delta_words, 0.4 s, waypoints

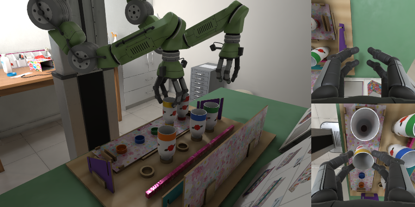R 50 295 704, 0 100 0, 76 0 -65, 42, tips 19 -30 146, 18 28 147, -18 30 146, -18 -29 147. L 300 258 848, 0 100 0, 70 0 72, 19, tips 18 18 146, 18 -17 146, -18 -18 146, -18 17 146. Base. Camera 1257, 0 40 92, 100 1 0

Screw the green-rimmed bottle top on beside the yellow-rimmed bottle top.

R up 6 tipaway 0 open 6t500499500i500504500m500501500r500497500 L left 1 open 1t500500499i500500500m500500500r500500500
